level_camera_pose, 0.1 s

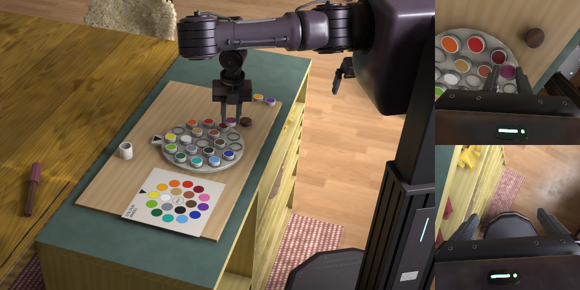R 438 1014 1629, -6 96 27, 98 1 20, 110. L 55 1027 1475, 0 100 0, 100 0 2, 30. Base. Camera 1100, 1 61 80, 100 -2 0
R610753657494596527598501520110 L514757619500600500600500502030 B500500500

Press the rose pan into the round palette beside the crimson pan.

L515760614500600500600500502020
